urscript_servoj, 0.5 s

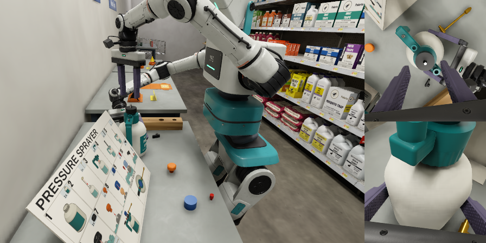R joints 66 32 -88 64 -45 71 -100, 459 -54 61, -33 75 -57, 92 40 -1, 123. L joints 128 -6 -122 72 -41 75 112, 460 -51 279, 0 0 -100, 80 -60 0, 59. Torso joints 337. Base. Camera 399 787 536, -17 -90 -41, -98 16 6
servoj([1.1512, 0.5626, -1.5414, 1.1200, -0.7922, 1.2449, -1.7420]) # right
rq_move(9) # right
servoj([2.2342, -0.0970, -2.1373, 1.2574, -0.7141, 1.3053, 1.9601]) # left
rq_move(137) # left
set_torso([0.337])
set_base([0.000, 0.000, 0.0000])

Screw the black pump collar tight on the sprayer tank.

servoj([1.1511, 0.5629, -1.5414, 1.1195, -0.7920, 1.2460, -1.7425]) # right
rq_move(18) # right
servoj([2.1809, -0.1058, -2.1745, 1.3152, -0.7535, 1.2074, 1.9941]) # left
